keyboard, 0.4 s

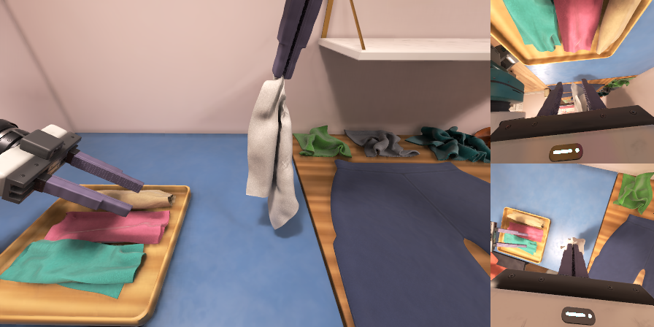R 56 60 324, -17 96 21, 98 15 12, 3. L -213 268 266, 78 62 5, -7 0 100, 49. Base. Head 8 36. Camera 407, 0 59 81, 100 0 0

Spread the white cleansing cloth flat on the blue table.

R> a6 f1 w1 i3 q16 l3 L> d36 f5 l5
